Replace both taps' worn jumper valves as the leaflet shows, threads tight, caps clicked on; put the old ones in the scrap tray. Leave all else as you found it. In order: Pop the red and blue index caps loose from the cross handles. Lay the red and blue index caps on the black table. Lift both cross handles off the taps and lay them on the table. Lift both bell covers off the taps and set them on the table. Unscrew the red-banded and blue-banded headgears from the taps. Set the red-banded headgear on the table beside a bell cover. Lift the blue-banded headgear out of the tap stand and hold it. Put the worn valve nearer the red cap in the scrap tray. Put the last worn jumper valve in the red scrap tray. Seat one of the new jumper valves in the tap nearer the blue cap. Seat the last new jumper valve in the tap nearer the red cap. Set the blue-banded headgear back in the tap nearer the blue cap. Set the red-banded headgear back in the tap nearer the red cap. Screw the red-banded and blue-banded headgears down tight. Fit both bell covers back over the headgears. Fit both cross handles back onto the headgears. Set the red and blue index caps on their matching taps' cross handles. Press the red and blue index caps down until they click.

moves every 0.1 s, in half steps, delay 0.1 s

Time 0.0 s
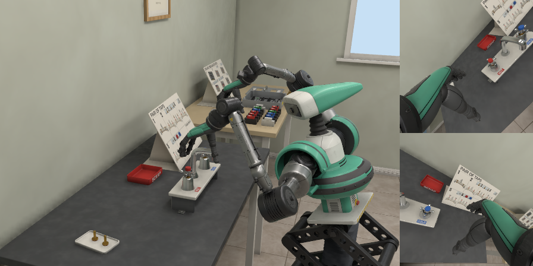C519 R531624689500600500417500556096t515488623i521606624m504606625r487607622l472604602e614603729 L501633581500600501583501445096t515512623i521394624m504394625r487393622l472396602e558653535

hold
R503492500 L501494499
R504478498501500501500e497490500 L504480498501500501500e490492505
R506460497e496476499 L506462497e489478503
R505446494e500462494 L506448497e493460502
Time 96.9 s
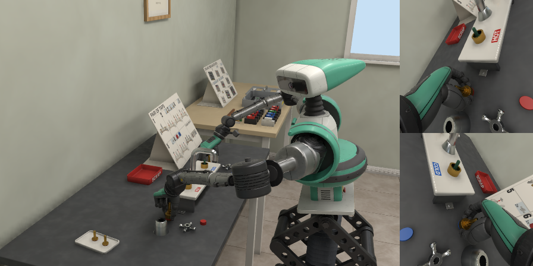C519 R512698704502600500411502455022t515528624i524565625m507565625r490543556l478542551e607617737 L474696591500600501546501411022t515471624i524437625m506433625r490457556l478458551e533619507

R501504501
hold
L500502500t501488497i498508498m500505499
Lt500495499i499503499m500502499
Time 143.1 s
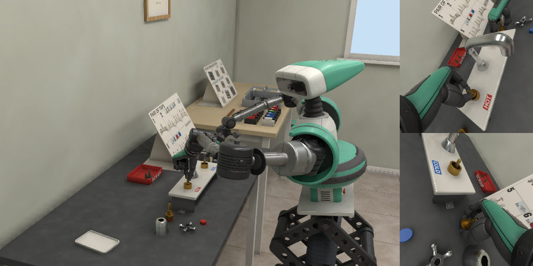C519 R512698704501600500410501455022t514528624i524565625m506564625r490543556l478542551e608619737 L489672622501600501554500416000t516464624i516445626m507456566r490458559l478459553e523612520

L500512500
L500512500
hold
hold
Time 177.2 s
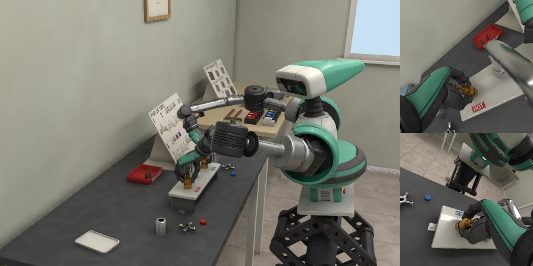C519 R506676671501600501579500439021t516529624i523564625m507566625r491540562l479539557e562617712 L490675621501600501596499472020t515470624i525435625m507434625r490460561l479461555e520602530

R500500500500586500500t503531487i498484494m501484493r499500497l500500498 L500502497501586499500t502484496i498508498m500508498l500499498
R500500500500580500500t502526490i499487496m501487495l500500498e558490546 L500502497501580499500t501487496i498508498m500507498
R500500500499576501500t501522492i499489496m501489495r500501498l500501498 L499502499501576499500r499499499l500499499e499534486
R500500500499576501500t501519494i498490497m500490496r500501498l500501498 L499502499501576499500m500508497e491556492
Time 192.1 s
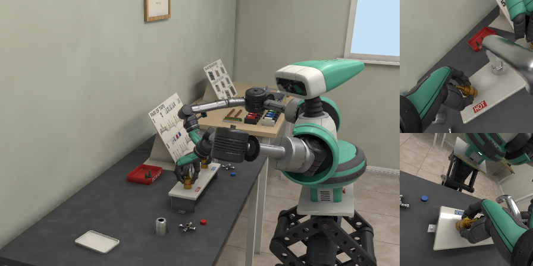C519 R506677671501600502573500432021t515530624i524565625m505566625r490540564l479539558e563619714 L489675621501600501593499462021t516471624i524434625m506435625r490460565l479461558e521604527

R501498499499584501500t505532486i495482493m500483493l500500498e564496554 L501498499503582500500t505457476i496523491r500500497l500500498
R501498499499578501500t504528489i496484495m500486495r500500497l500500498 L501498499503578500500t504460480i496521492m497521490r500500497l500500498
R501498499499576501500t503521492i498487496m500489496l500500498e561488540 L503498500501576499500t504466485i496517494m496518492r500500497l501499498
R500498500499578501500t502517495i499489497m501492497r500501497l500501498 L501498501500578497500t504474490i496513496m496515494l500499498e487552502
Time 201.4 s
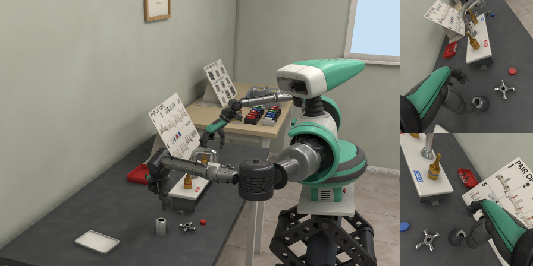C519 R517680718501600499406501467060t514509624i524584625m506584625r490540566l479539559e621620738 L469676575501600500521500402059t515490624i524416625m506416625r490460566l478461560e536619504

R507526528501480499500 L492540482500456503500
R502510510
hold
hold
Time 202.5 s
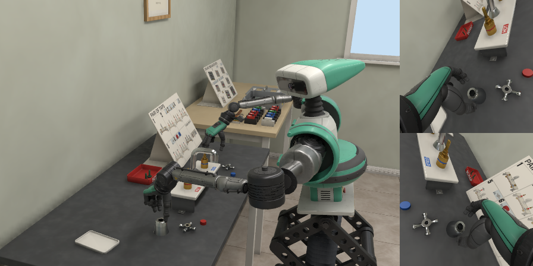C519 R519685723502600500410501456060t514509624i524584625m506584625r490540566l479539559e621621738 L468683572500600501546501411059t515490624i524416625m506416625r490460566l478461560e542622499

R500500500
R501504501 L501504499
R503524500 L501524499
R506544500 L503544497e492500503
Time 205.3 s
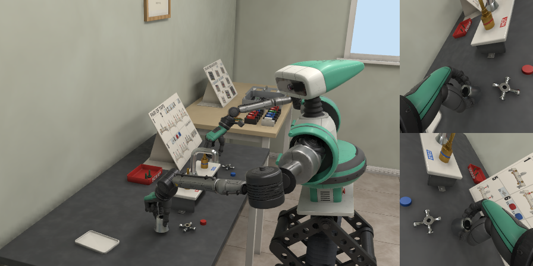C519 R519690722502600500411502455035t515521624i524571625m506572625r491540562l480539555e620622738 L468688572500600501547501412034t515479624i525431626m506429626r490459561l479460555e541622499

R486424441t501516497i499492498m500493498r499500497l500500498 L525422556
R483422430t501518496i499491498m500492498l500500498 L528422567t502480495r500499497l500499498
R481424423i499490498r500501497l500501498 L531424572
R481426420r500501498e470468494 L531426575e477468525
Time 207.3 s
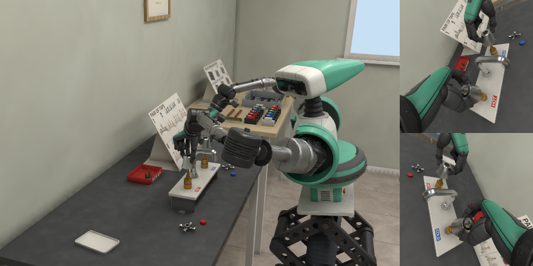C519 R506654671501600500410501455034t515521624i524570626m506571625r490542556l478541551e596602731 L490652621501600501546501411034t515479624i525431626m506429626r490458556l478458551e527602519

R501548501 L501548501
R500552500 L500552500
R500550500 L500550500
R501544499 L501544499
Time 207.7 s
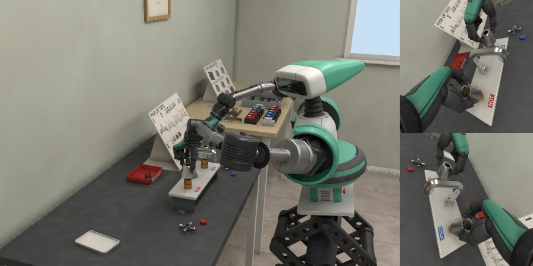C519 R506665671502600500411502455034t515521624i524570626m506571625r490542556l478541551e595605732 L490663622501600501546500411034t515479624i525431626m506429626r490458556l478458551e525605519

R501540499 L503540500t503480495i498511497r500499499e495508506
R500534500 L503534500e497502503
R500522500e496502499 L501522499
R500508500e499496499 L500508500
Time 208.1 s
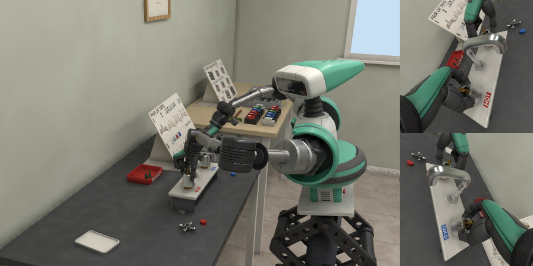C519 R506673671502600500411502455034t515521624i524570626m506571625r490542556l478541551e594608732 L490671622501600501546500411034t516479624i524431626m506429626r490457556l478458551e524607520

L500500500
R501500501500502500500
hold
hold
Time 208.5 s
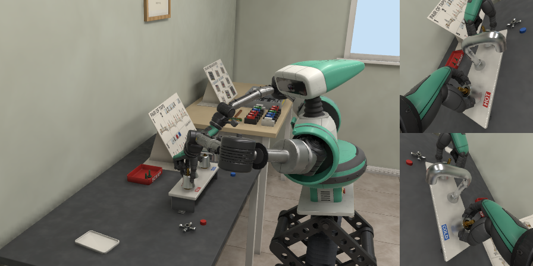C519 R506674671502600500410501456034t515521624i524570626m506571625r490542556l478541551e593608732 L490672622501600501546500411034t517479624i524431626m506429626r490457556l478458551e524607520

hold
R500502500 L500502500
R499504499 L499506499
R499506499 L497506500
R497504500 L497504500
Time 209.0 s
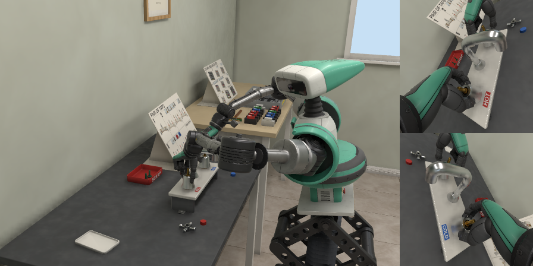C519 R506674671502600500410502456034t515521624i524570626m506571625r490542556l478541551e593608732 L489673622501600501546500411034t517479624i524431626m506430626r490457556l478458551e524608520

R499502499
L500500497t500479495
R501502499 L500500497
R503502497 L503500497
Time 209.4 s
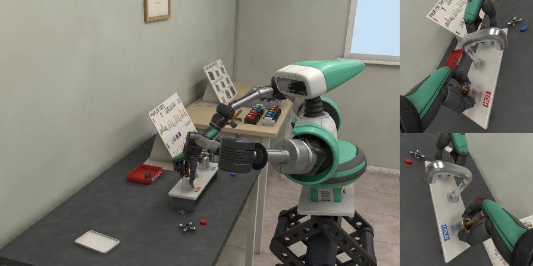C519 R506675671501600500410501456034t515521624i524570626m506571625r490542556l478541551e593608732 L489673621501600501546501411034t517479624i524431626m506430626r490457556l478458551e524608520

R504502498 L504500498
L503500500
R504502501 L503502500
R503502503 L501500501
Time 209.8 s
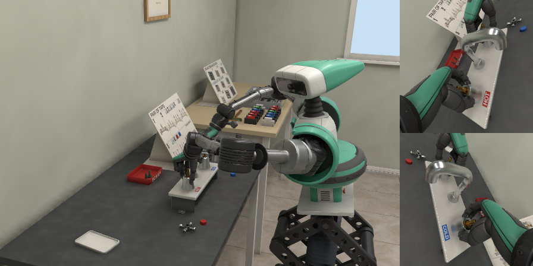C519 R506675671501600500410501456034t515521624i524570626m506571625r490542556l478541551e593608732 L489673621501600501546500411034t515479624i524431626m506429626r490457556l478458551e524608520

R500502503 L500500503
R499500501
R497500500 L499500501
L497500500
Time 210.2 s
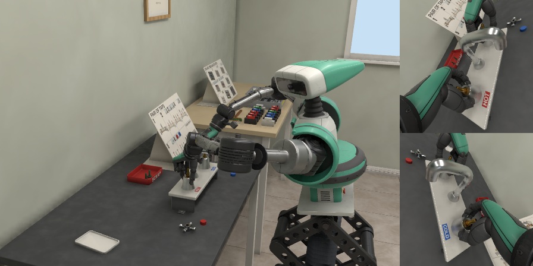C519 R506676671502600500410502456034t515521624i524570626m506571625r490542556l478541551e593609732 L489674622501600501546500411034t515479624i524431625m506429626r490457556l478458551e523608520

R499498499
R499500499 L500500497
hold
R501502499 L501502499
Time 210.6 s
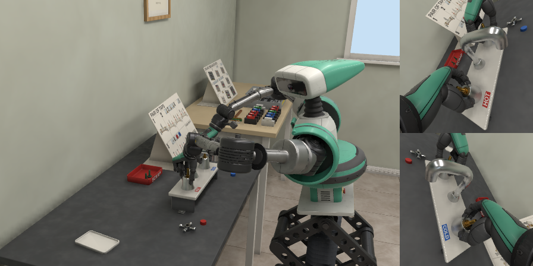C519 R506676671502600500410502456034t515521624i524570626m506571625r490542556l478541551e593609732 L489674622501600501546500411034t515479624i524431625m506429626r490457556l478458551e523608520

R501504499
L501502501
hold
hold
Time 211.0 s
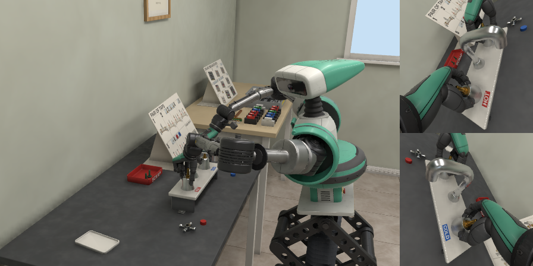C519 R506676671501600500410501456034t515521624i524570626m506571625r490542556l478541551e593609732 L489674622501600501546501411034t515479624i524431625m506429626r490457556l478458551e523608520

hold
Rt501510498i499495499m500497499 L501500499t501489498i499505499m500506498
R501498501t501500500i500499500m500499500 L501498499t501500500i500500501m500501500
Rt500499500i500501500m500501500 Lt500501500i500499500m500499500
R500494500t500499500i500502500m500501500 L500492500t500501500i500499500m500499500
R500476500t500499500i500502500m500502500 L500476500t500502500i500498500m500498500
R500454500t500498500i500503500m500503500 L500456500t500502500i500497500m500497500
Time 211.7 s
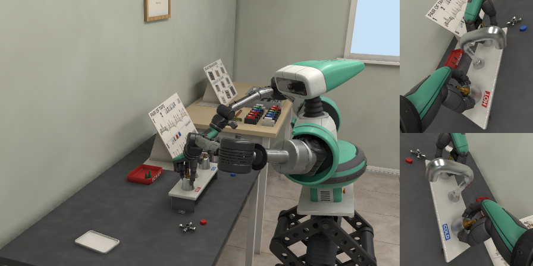C519 R506676671502600500410502456038t515519624i524571626m506572625r490542556l478541551e593609732 L489674622501600501546500411037t515481625i525429626m506428626r490457556l478458551e523608520

R501438499t500496500i500506500m500504500r500500503l500500502e508478497 L500438500t500505500i500493500m500494500r500501504l501502502
R501432499t500497500r500499504l500499503e508478497 L500432500t500502499m500496499l500501502
R501442499m500502500r501497504l501498506e510480498 L500440500t500501499i499497499r500503504l500502505
R500458500r500499505 L500458500r500501505l500500504
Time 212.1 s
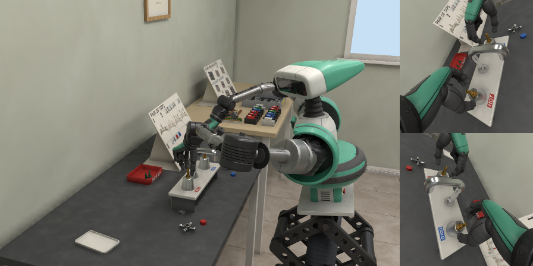C519 R506664671501600500410501456046t515516624i524577626m506576625r490542558l478541553e595605732 L489662621501600501546501411047t515485624i525423626m507422626r490458559l478459553e525605519

R500478500r500500504l500500503 L500480500t500500501r500501505l500501502
Rr500501503l500500502 L499492501r500500504l501500502
Rr500500502l500500502
Rr500500502
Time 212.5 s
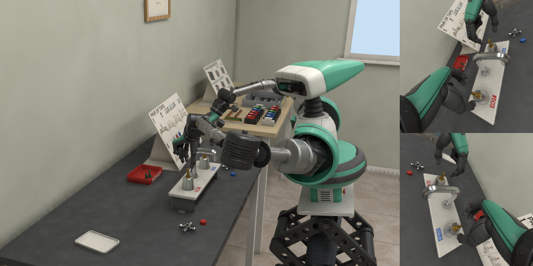C519 R506658671502600500410501456047t515516624i524578626m506577625r490541564l478540558e596603731 L489656622501600501546501411047t515485625i524423625m507422625r490460564l478460557e526604519

Lr500500501l500500501
Lt499503500i499495501m499505498l500500501
Lt499511501i497486502m499520488
Lt500521500i495478500m499532468
Lt501523498i494479497m500526459l500500501
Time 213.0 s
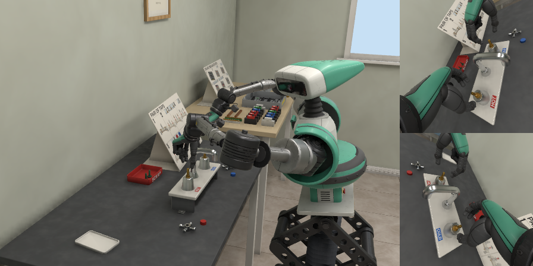C519 R506658671502600500410502456047t515515624i524578626m506577625r490541565l478540559e595603731 L489656622501600501546500411050t515488625i522416626m506431621r490460566l478460559e526604519

Lt501516497i495487497m501513468
Lt500508498m501502483
Lm501500492l501501500
Lm500500496
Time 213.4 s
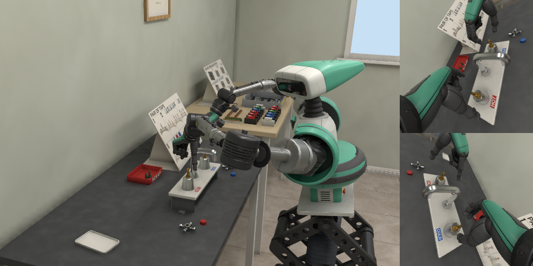C519 R506658671502600500410502456047t515515624i524578626m506577625r490541565l478540559e595603731 L489656622501600501546500411069t515510624i516395624m506457580r490460566l478460559e526604519

hold
hold
Rt500496501i499505501m500494497
Rt500487501i496515501m499479485
Rt500478500i495522499m499469466
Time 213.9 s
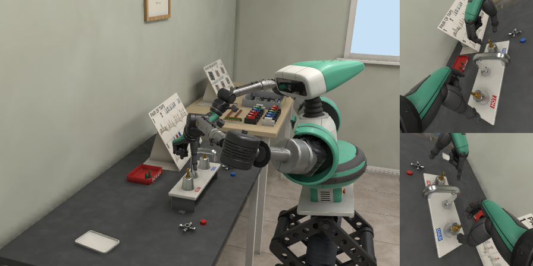C519 R506658671502600500410502456048t515514625i524580626m506576624r490541565l478540559e595603731 L489656622501600501546500411071t515512623i516395624m506457574r490460566l479461559e526604519

Rt500478498i494520497m500476459
Ri495512497m501489468
Rt500494498m501499486
Rm501499494
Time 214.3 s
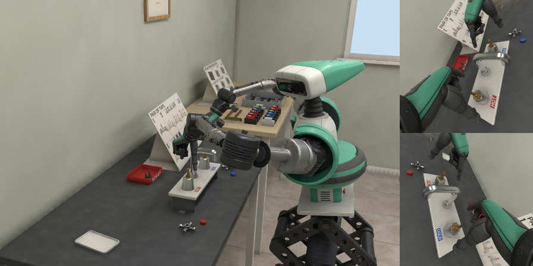C519 R506658671502600500410502456069t515490624i517604624m506544580r490541565l478540559e595603731 L489656622501600501546500411071t515512623i516395624m506457574r490460566l479461559e526604519

hold
hold
hold
R509486511t500509502i500491502 L501486487t500496501i499508501
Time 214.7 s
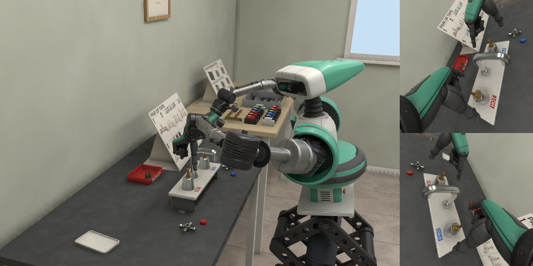C519 R506658671502600500410501456071t515488623i516605624m507543574r490541565l478540559e595603731 L489656622501600501546500411071t515512623i516395624m506457574r490460566l479461559e526604519

R521478525t500515502i500485502 L502478469t500491501i499514501
R537500545t499516501i499485501 L502500442t500488501i500515501e531516455
R549534562t499511500i499489500 L503534418t500487500i500513500e543534439
R555558570t500510500i500490500 L502558409t500488500i500513500
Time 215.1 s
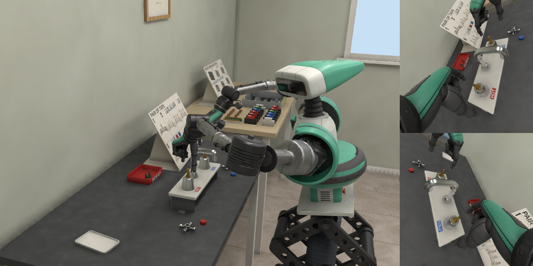C519 R511658678501600500410501456047t515504625i515590626m507543574r490541565l478540559e602605734 L489656612501600501546501411053t515501624i515410625m506457574r490460566l479461559e529606514

R555568570t500512500i500489500 L501568411t500487500i500512500
R552574570t500512500i500489500 L501574414t500487500i500511500
R551576569t500510500i500495500 L501574414t500489500i500505500
R551576566t500502500i500495500 L502576415t500501500i500501500
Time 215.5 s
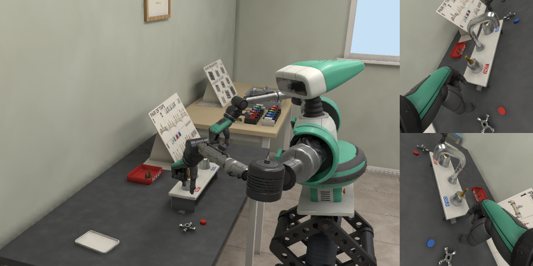C519 R523673693501600500410501456027t515517625i515576626m507543574r490541565l478540559e619617738 L489671593501600502546501411029t515485624i515425625m506457574r490460566l479461559e541617500

R549576565t500502500 L501576419t500497499i500507499m500500499r500500499
R540568554t500502499i500495499 L502568433t500499500i500502500m500499500r500499500
R530558538t501510498i501489498m500500498r500500498l501500499 L502558450t500495500
R515534522t500501500i500500499m500501500r500500501l501499500 L499534472t500499500i500501500m500500501
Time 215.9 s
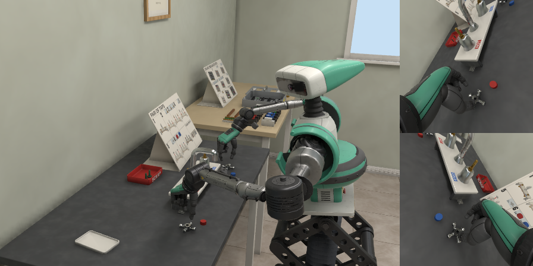C519 R533688706502600500410501456021t515521624i515571625m507543574r490541565l478540559e633625737 L490687577501600501546501411025t515482624i515428625m506456574r490460566l479461559e553626493

R505512507i500503501 L498514490t500491499i501509499m500500499r500500498l500499499
R500502500 Lt500499500i500499500m500500501r500501500l500500501
Lt500495500i500503500m500500499l500500501
Lt500502501i499495501m500500501r500500501
hold
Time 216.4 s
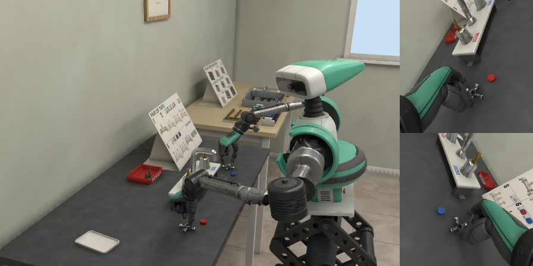C519 R534692707502600500410501456022t515522624i515572626m507544574r490541566l479539559e635627736 L490690575501600501546501411018t515477624i516431625m506456574r490460566l479461560e555627492

hold
R501520501 L503520500499504501500t500501500
R506540503 L504540501499510501500
R504540501 L504542501500508500500
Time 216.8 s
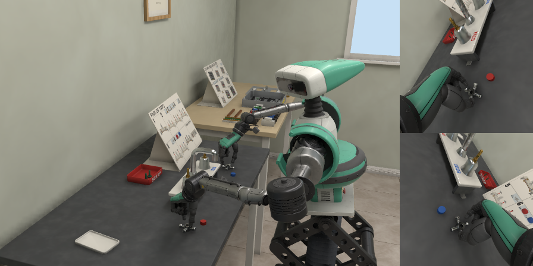C519 R534693708502600500410501456022t515522624i515572626m507544574r490541566l479539559e635627736 L490691575500600501545500411021t515479625i515428626m506456575r490460566l479461560e554627492

R500528500 L500528500
R500514500 L501514499
hold
hold
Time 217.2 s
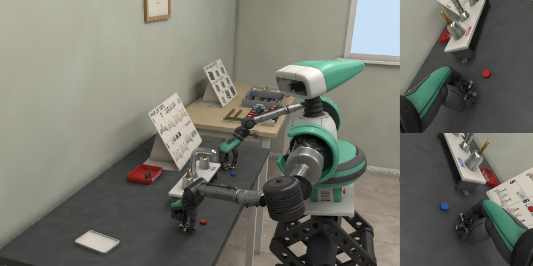C519 R535699708501600500410501456021t515522624i515572626m507544574r490541566l479539559e634627736 L490698575500600501542501409022t515479625i515427626m506456575r490460566l479461560e553627493

hold
R500502500t500504500i499496500 L500500500t500496500i500504500
R500500500t500506500i499494500 L500498500t500494500i500507500
Ri500494500
R501500501t500505500i501493500 Lt500495500i501507500
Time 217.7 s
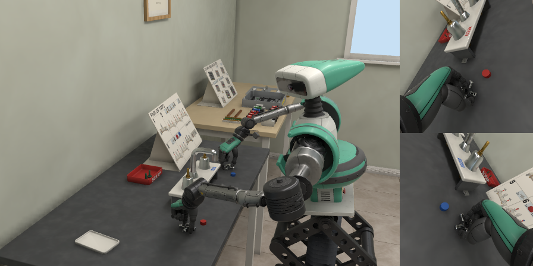C519 R535699708501600500410501456016t515526624i514569626m507544574r490541566l479539559e634627736 L490697575500600501542500409015t515475625i515432626m506456575r490460566l479461560e553627493

Rt500504500i501493500 Lt500495500i501507500
Rt500504500i501493500 Lt500495500i501507500
Rt500504500i500496499 Lt500500499i500503499
Rt501504499i501493498r500500499 Lt500495498i500508497m500500499r500500499l500500499
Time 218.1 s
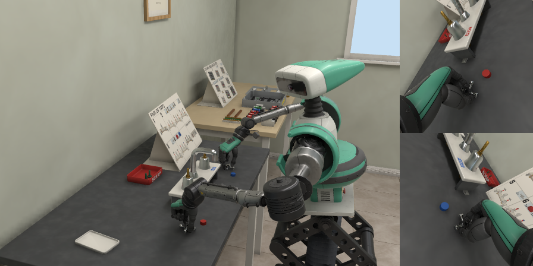C519 R535699708501600500410501456009t515529625i515564627m507544574r490541566l479539559e634627736 L490697575500600501542500409009t515471625i516437627m506456575r490460566l479461560e553627493

Rt501509497i502489496m500500498r500500497l500501498 Lt501489497i502512496m500500497r500500497l501500497
R500498500t501514496i502484495m500500497l500500497 L500496500t501484495i502514495
R500482500t501512496i502487496m500500497r500500497l501500497 L500482500t501486497i502511497m500500497r500500497l501500497
R500462497t501508498i501492498m500500497r500500497l501500498 L500462503t501492498i501507498m500500497r500500497l501500497
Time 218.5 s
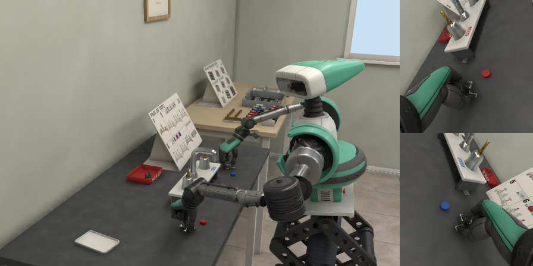C519 R535699708502600500410502456008t515530624i516562625m507544572r490541564l479539558e634627736 L490697575500600500542500409008t515471624i516439625m506456572r490460564l479461557e553627493

R492434488t501507498i501494498m500500497r500500497l501501498 L501436514t501494499i501506499m500500497r500500497
R482414475i501493498m500500497r500500497l500500498 L500414530500498500500t500493498i500507498m500500497r500500497l500500498
R469408460t500509498i501491498m500500497r500500497l500500498 L499406551t500492498i501509497m500500497r500500497l500499498
R457410446t501510497i502490497m500500497l500500498 L497410568500498500500t500490497i501510496m500500497
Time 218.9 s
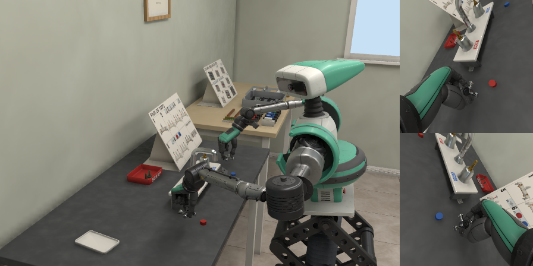C519 R533686705501600500410501456009t515530624i515562625m507544569r490540561l479540555e634626736 L490685578500600501542501409008t515470624i516438626m506456569r490460560l479461554e553626493

R449416437t501512497i502488497m500500497r500501498l500501498 L497416579t501488497i502511497m500500497r500499498l500499498
R446420431t501513496i502487496m500500497r500501498 L498422585500498500500t501487496i502512496m500500497
R443426429t502515496i502486495m500500497l500501499 L496426589500496500500t501486496i502514496l500499499
R443432426m500501498r499501498l500501499e416440488 L498430593m500499498r499499499l500499499e440440559
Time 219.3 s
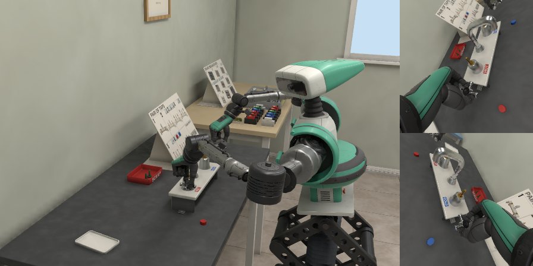C519 R523668692502600500410502456008t515530624i516562626m507544565r490541558l479540552e620619738 L490666595500600500543500410008t515470624i516438625m506456565r491459558l479460552e541619500

R440440423e413436479 L498440596501498499500e443434567
R442452424r500501499l500501499e417448475 L498454593r500499499l500499499
R455486442e434472477 L500488571501498501500
R473516464 L500514544501498501500
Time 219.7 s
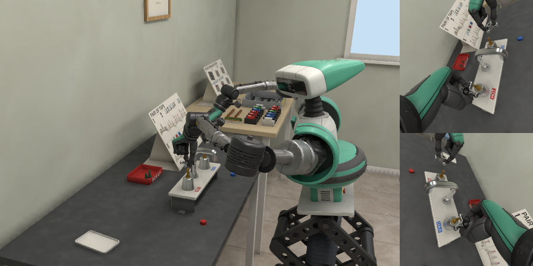C519 R508655674502600500410502456008t515530624i516561625m507545563r490542556l478542551e601607734 L489653617501600500545500411008t515470624i515439626m507455563r490458556l478458551e529606514

R490520485 L499518518r499498499
R496506496 L502506504
hold
R503500500 L501500499
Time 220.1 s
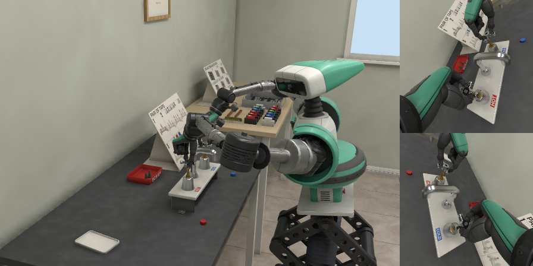C519 R506658671502600500410502456008t515530624i516561625m507545563r490542556l478542551e595605732 L489656621501600501546500411008t515470624i515439626m507455563r490457556l478458551e525605519

hold
hold
hold
hold
hold
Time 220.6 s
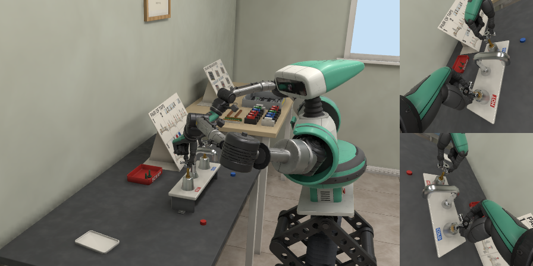C519 R506658671502600500410502456008t515530624i516561625m507545563r490542556l478542551e595606732 L489656621501600501546500411008t515470624i515439626m507455563r490457556l478458551e526605519

hold
R500504500 L500504500
R499508499 L500510500
R499510499 L500512500
R499512499 L500512500
